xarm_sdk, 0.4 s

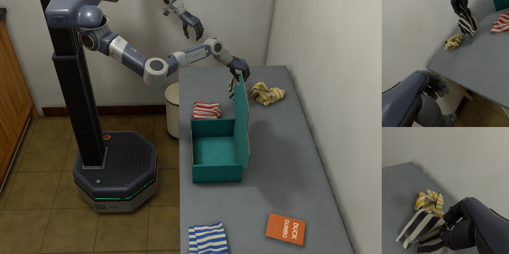R 697 -140 953, 10 2 -99, 98 17 11, 0, tips 15 43 122, 21 58 125, 4 58 124, -13 54 122, -28 56 109. L 488 251 942, 12 -7 -99, -86 49 -14, 43, tips 15 -18 124, 21 -76 125, 4 -76 125, -12 -76 122, -27 -78 109. Base. Camera 448 -1612 2044, 1 72 -69, 100 -2 0
right.set_servo_cartesian([697.0, -140.0, 953.3, 173.9, -0.1, 99.7])
right.set_gripper_position(2)
right.move_thumb(15.2, 42.7, 122.0)
right.move_index(20.9, 57.6, 124.7)
right.move_middle(3.7, 58.3, 124.3)
right.move_ring(-12.6, 54.3, 121.6)
right.move_little(-27.8, 56.1, 109.3)
left.set_servo_cartesian([488.4, 250.9, 941.6, -172.2, 0.0, -119.4])
left.set_gripper_position(377)
left.move_thumb(15.0, -18.2, 124.5)
left.move_index(21.0, -75.7, 125.4)
left.move_middle(4.1, -75.9, 125.2)
left.move_ring(-12.5, -76.3, 121.6)
left.move_little(-27.1, -78.1, 109.5)
base.move(0.0, 0.0, 0.0)

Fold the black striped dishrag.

right.set_servo_cartesian([726.8, -167.5, 943.0, 172.9, 0.0, 88.5])
right.set_gripper_position(0)
right.move_thumb(16.1, 48.8, 119.9)
right.move_index(20.2, 52.2, 122.6)
right.move_middle(3.8, 56.1, 123.3)
right.move_ring(-12.6, 54.2, 121.6)
right.move_little(-27.7, 56.1, 109.4)
left.set_servo_cartesian([488.5, 251.2, 941.6, -172.2, -0.1, -119.4])
left.set_gripper_position(378)
left.move_thumb(15.0, -18.1, 124.6)
left.move_index(21.0, -75.8, 125.4)
left.move_middle(4.2, -75.9, 125.2)
left.move_ring(-12.5, -76.4, 121.6)
left.move_little(-27.0, -78.3, 109.4)
base.move(0.0, -0.1, 0.0)
